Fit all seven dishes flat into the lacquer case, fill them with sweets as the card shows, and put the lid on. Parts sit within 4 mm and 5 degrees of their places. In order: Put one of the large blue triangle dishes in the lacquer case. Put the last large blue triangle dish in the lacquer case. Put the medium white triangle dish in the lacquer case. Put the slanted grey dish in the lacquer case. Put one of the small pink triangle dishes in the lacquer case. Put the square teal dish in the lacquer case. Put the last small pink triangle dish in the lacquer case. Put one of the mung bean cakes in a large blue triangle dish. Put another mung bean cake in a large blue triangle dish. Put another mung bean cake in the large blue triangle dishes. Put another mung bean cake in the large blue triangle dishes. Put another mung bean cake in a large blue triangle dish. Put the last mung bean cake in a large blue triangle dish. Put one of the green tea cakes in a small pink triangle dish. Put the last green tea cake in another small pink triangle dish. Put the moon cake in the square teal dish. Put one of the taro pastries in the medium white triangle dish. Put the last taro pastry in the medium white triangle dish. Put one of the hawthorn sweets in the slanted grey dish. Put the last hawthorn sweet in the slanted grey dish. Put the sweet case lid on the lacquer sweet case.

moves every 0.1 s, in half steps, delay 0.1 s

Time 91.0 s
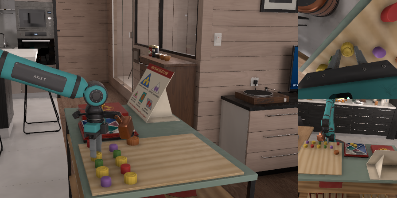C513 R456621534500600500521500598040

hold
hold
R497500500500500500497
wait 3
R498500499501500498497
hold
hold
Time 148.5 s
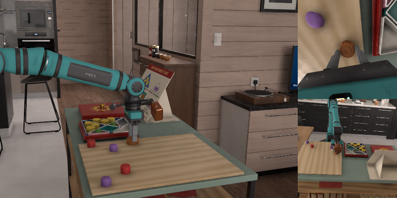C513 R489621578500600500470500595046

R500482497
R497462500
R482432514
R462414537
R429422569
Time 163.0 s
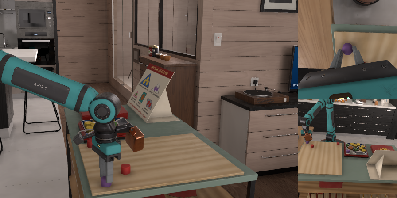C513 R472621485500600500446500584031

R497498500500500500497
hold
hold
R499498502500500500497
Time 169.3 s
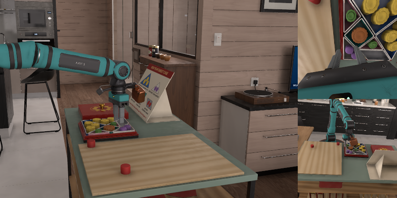C513 R467608596500600500446500584041

R396500360
R400506368
R415514385
R433520411
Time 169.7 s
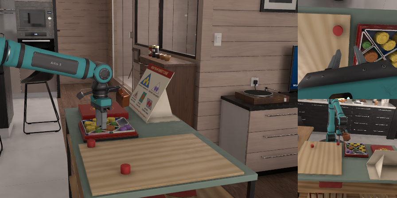C513 R451609574500600501446500584041

R457522443
R476520468
R488512486
R496506495
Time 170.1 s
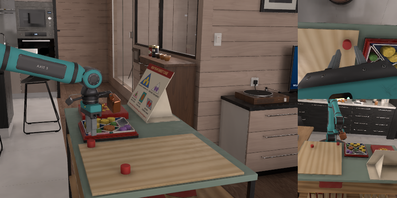C513 R446612567500600500446500584041

hold
hold
hold
R498506499
R498516499
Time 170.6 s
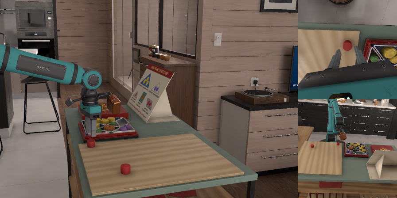C513 R446613567500600500446500584041

R498528499
R498534499
R498530499
R498522499500500500497
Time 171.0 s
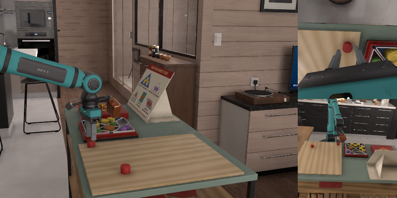C513 R446618567500600500446500584041

R498514499
R497510498500500500497
hold
R500502497500500500497
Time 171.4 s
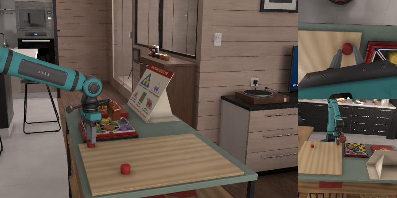C513 R446620567500600500446500584035

hold
R500498497500500500497
R498498499
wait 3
R497500500
hold
hold
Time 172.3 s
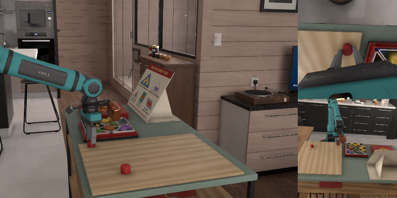C513 R446620567500600500446500584032

R498484499
R499466502
R507436517
R517418542
R537422583
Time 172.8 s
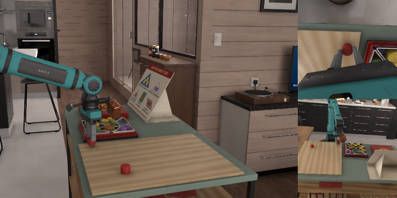C513 R447615568500600500446500584032

R551442618
R565468644
R569486655
R571494659
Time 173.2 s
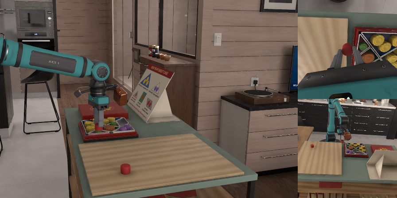C513 R455606587500600499446500584032

R570498657
R566500655
R565504647
R554508624
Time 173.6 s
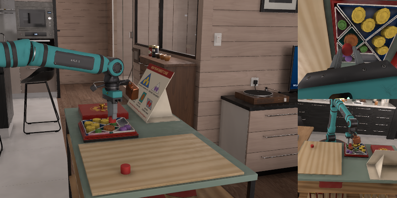C513 R466606612500600499446500584032

R542512596
R526514560
R514514532
R505508513
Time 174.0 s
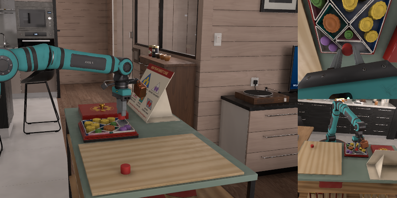C513 R473608627499600499446500584032

hold
hold
R498498499501500498500
hold
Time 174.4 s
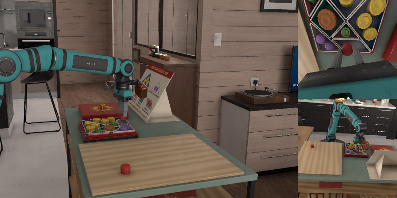C513 R474609629500600500446500584032

hold
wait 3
R500494497
hold
hold
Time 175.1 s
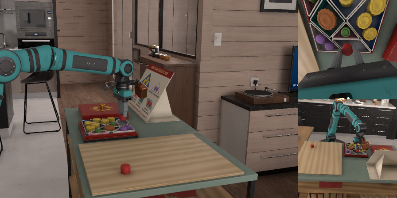C513 R474609629500600500446500584032

hold
hold
R498510499
R498522499
R498536499
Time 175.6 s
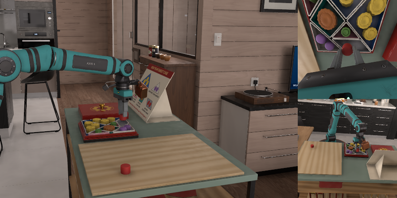C513 R474610629500600500446500584032

R498540496
R498536496
R500528497500500500509
R498516499
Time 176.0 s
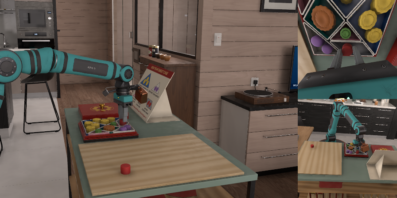C513 R474617629500600500446500584041

hold
hold
hold
R497482498
R499466492
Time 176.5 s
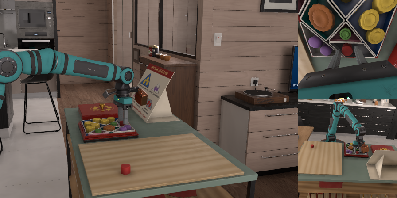C513 R474618629500600500446500584041

R500448468500496500500
R504440436500492500500
R509448394500486500500
R514462360500484500500
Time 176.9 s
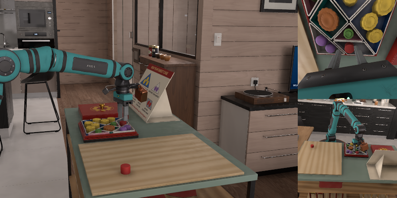C513 R475611623500600500444500583041

R516480340500480500500
R516490332500480500500
R516494330500480500500
R516496330500480500500
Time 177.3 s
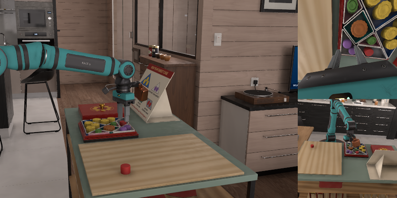C513 R477608599500600500436500577041

R515496327500480500500
R515498327500478500500
R515498327498478499500
R516498330498478499500
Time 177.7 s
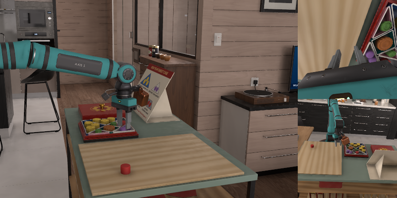C513 R480608571500600501427499569041

R516498330498480499500
R517498328498480499500
R515498327498480499500
R516498330498478499500
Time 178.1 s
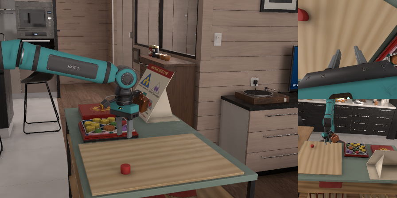C513 R483608544500600501420500560041

R515502334497480500500
R514506343497480500500
R512514369497484500500
R507520400498488499500
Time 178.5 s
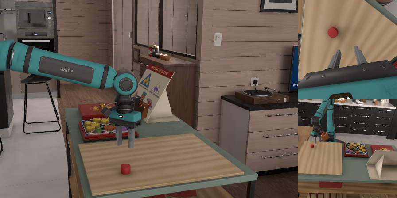C513 R485608518500600501413500550041

R505522437
R503520465500496500500
hold
hold
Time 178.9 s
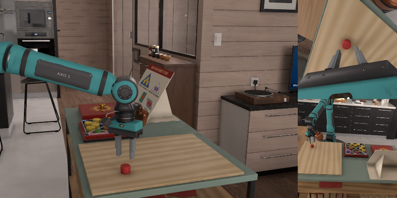C513 R486612508500600501411500546041

R498500499
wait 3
R499498502
R498498503
hold
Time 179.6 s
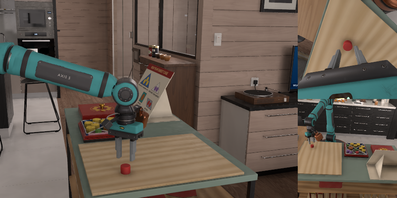C513 R486613507500600501411500546041

hold
hold
hold
R497508500
R497518500
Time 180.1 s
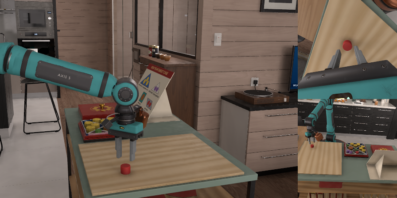C513 R486613508500600501411500546041

R497530500
R498534499
R500528500
R498520499498500499497
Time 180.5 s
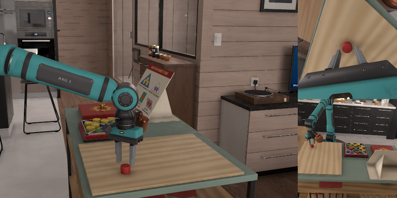C513 R486618508500600501411500546041

R497514500
R497510500500500500497
R499506502
R500502500500500500497
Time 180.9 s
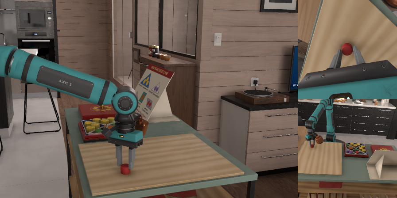C513 R486620508500600500411500546035

hold
R498498499500500500497
hold
hold
R497484500
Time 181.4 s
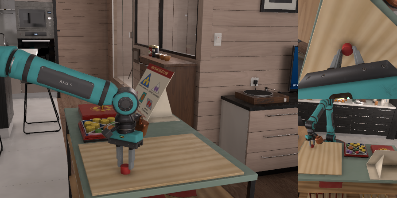C513 R486621508500600500411500546032

R498468503
R496438519
R493420541
R490424583
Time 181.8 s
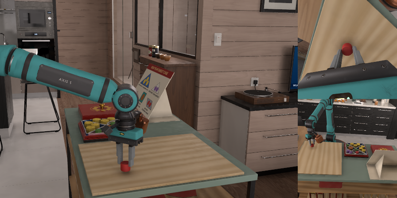C513 R486615509500600500411500546032

R485440622
R484466650
R480482663
R479492667
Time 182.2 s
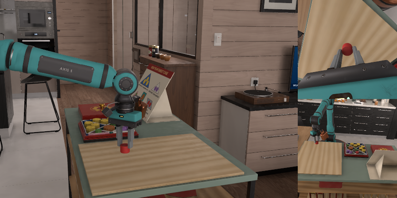C513 R484606528500600500411500546032

R478496669
R478498669
R478500669
R480500670
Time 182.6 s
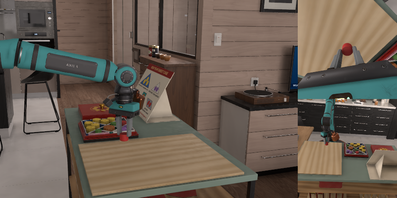C513 R481606554500600499411500546032

R480498670
R480498670
R478498669
R479498667
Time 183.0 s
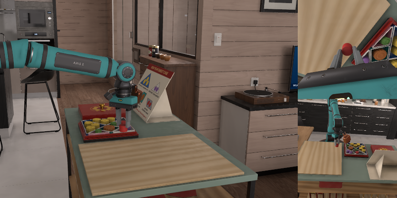C513 R478606582500600499411500546032

R479500667
R481500668
R481500668
R480502663
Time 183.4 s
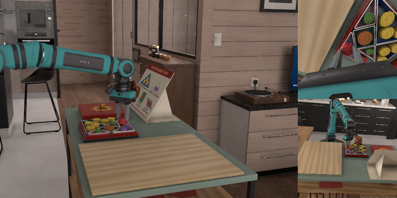C513 R475606609500600499411500546032

R481504651
R484508626
R488512597
R492514563
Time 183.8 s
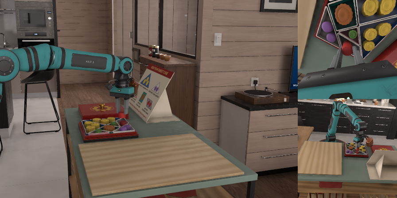C513 R473607632500600500411500546032

R496512534
R497508515
hold
hold
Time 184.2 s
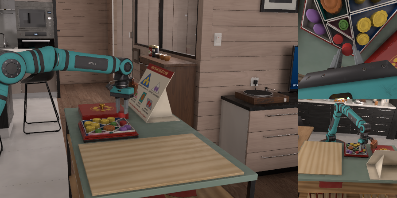C513 R472609639500600500411500546032

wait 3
R498496496
R499496494
hold
hold
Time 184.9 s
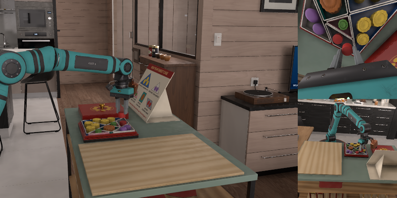C513 R472609639500600500411500546032

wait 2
R498508499
R498522499
R498536499
R498540499
